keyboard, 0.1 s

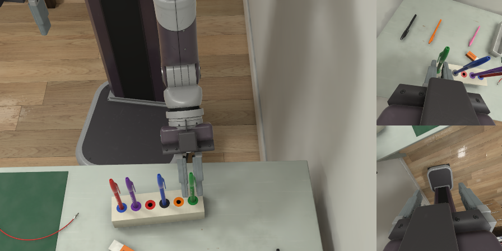R -344 579 637, 0 100 0, -99 0 16, 94. L -23 769 379, 7 64 -76, -100 0 -9, 16. Camera 847, -3 83 56, 100 4 0

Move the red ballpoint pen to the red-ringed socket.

L> a1 w4
